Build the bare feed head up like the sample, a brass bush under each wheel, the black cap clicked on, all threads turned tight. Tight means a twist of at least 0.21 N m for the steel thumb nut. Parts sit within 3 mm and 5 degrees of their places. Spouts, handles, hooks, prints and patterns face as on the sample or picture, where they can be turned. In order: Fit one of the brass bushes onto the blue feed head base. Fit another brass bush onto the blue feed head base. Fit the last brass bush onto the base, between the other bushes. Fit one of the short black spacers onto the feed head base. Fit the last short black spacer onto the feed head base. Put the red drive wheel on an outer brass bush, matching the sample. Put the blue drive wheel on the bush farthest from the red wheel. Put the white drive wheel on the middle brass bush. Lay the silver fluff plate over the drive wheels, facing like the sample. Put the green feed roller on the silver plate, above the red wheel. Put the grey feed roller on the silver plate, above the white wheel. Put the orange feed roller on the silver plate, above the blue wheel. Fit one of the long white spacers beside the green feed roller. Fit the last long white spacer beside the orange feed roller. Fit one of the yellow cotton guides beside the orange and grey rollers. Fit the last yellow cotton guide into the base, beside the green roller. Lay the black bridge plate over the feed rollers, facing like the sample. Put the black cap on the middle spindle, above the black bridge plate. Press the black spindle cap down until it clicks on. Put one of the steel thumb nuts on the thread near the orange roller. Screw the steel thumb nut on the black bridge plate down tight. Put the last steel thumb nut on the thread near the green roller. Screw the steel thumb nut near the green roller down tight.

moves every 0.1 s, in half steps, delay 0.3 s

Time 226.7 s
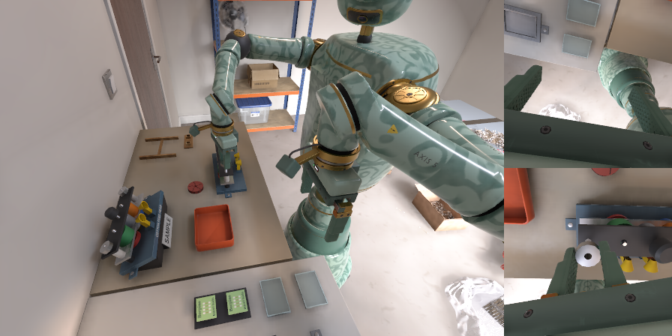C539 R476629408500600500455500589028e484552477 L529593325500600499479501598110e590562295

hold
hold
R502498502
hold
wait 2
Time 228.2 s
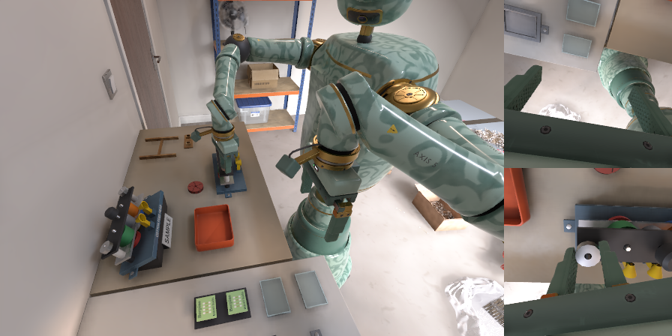C539 R476634408500600500455500589028e484556476 L529593326500600499479501598110e590562295

hold
hold
R502504500
R502502500500504500500
R502500500500522500500e502486498
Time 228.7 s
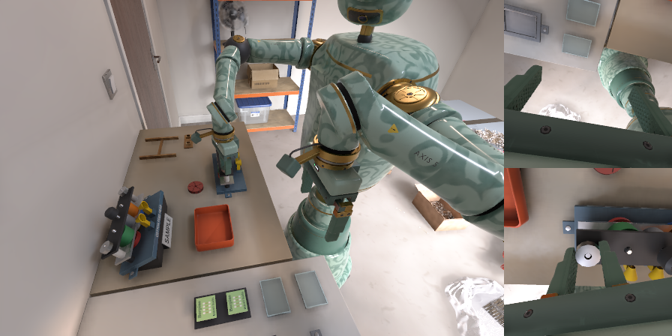C539 R476635408500600500455500589028e484556476 L529593326500600499479501598110e590562295

R502500500498542500500
R502500500500566500500
R502500500500582500500
R502500500500590500500
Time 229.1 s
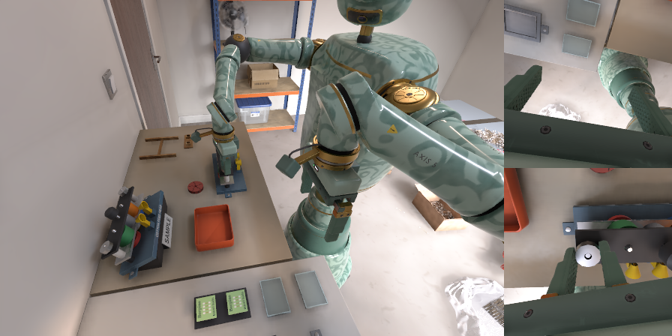C539 R476635408500600500469500595028e484554476 L529593326500600499479501598110e590562295

R502500500500592502500
R502500500500592502500
R502500502500588500500
R502500502500574500500
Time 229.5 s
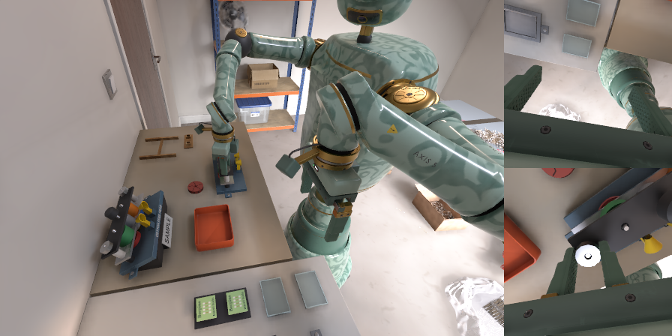C539 R476635408500600500533500595028e486549473 L529593326500600499479501598110e590562295

R500500500500556502510
R500500500500532502509
R502498498500510500500
R510498490
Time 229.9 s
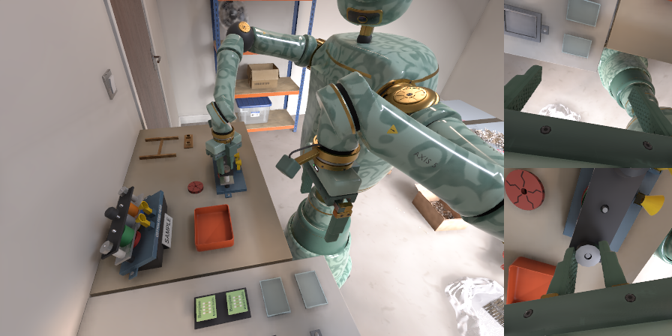C539 R476635408500600500577500564039e487544470 L529593325500600499479501598110e590562295

R516500481
R518500475e510496473
R517498477
R511498488
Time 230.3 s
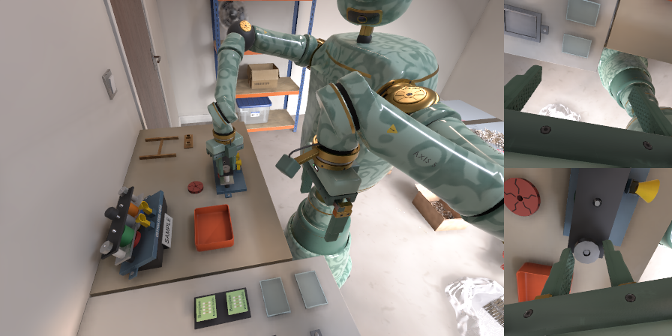C539 R478635406500600500580500560037e488544468 L529593326500600499479501598110e590562295

hold
hold
R500498500500500500463
hold
